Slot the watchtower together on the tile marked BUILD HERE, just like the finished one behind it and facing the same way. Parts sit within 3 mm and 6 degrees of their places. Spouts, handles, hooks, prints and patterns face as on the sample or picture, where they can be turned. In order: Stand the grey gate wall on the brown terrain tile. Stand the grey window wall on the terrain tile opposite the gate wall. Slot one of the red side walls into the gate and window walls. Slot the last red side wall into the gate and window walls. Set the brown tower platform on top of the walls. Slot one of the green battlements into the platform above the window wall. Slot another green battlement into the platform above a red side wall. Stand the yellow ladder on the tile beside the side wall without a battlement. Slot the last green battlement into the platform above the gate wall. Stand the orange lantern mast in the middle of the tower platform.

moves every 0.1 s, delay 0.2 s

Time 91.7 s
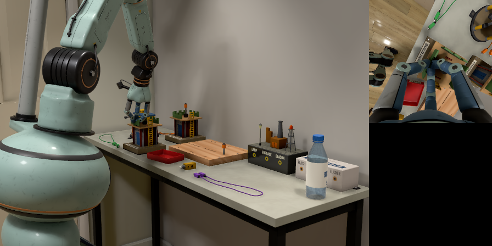C511 R452578687481595527582500557000t500491645i505504644m495504645e452449622

R500504501500500499500
R500505501501500498500
R500504500501500498500
hold
R501503501
hold
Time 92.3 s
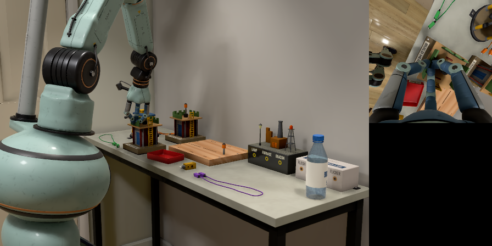C511 R452579687483595527582498557000t500491645i505504644m495504644e451449622

Rt500522486i475485478m526484477
R500502500t500508496i491494494m510494494
R500501500t500499500i501500500m499500500
R500501500t500497500i502501500m498501500
Rt500496500i503502500m496502500
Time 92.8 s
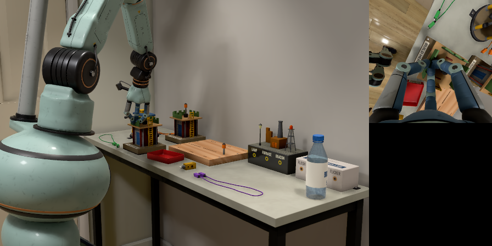C511 R452579687483595527582498557000t500490645i506505644m495505645e451448622

hold
hold
R499494500t500500499
R500486499t500499500i503501501m496501500
R505475497
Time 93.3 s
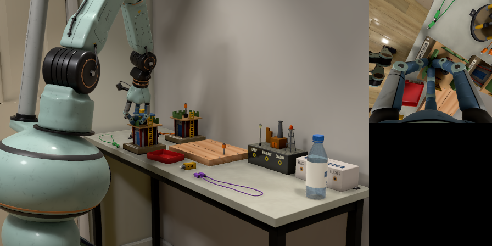C511 R452579687483595527582498557009t500486645i509507644m491507645e451448621

R512469494499500499500t500495501i507503501m493503501
R526478488497500498500t500494501i506503501
R539493483495500498500t500495501i505502501m495503501
R546503481495500497500i503501501
R547509479495500497500
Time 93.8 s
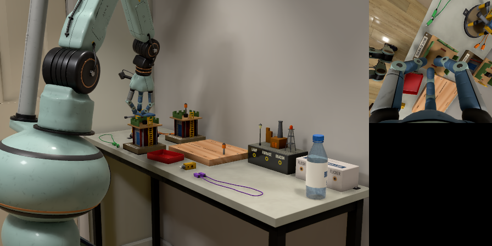C511 R460567683485596525582498557021t500481646i515509646m484509646e451443613

R546510479495500497500
R545511479495500497500
R547511479495500496500
R546511479495501496500
R545510479495501497500i501500500
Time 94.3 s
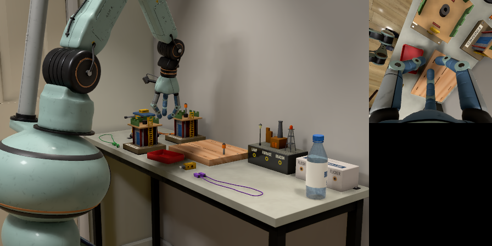C511 R486572671489598516582500557024t500480646i517510646m482511646e461447612

R546511479495500497500
R545511479495500496500
R546511479495500496500
R546510479495500497500
R544510480495500497500
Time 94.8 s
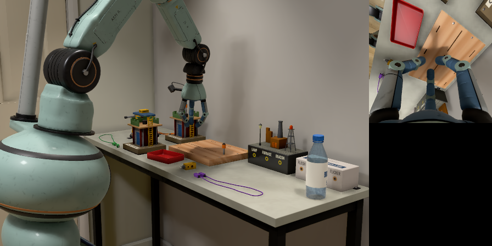C511 R510578659495600507582500557025t500480646i518510646m482511646e472454612

R541511481496500497500
R534512484497500497500
R522513490
R509513496498500499500
R502508499499500499500
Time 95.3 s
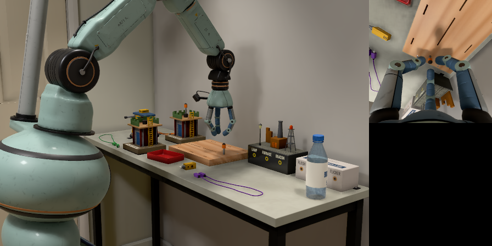C511 R532584649499600500582501557025t500480646i518510646m482511646e482462612

hold
hold
R500503500
R500507500
R500511500
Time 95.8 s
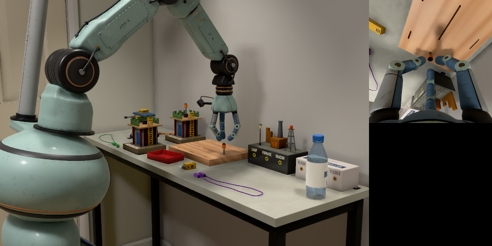C511 R533587648499600499582501557025t500480646i518510646m482511646e483464613

R500514500t500505500i496498500m504498500
R500514500
R500511500i496498500m504498500
R500506500t500505500i496498500m504497500
Ri496498500m504497500
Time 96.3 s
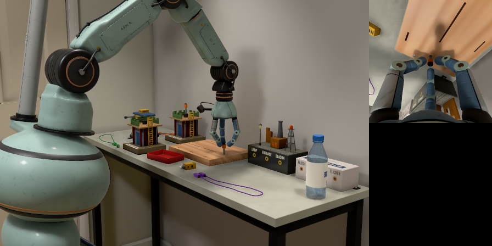C511 R533593648499600499582501557018t500484646i515508646m485509646e485468615

Rt500504500i496498500m504497500
Rt500505500i496498500m504497500
Rt500503499i496498498m504498498
Rt500508496i490494494m510494494
Rt500512492i484491489m516491489
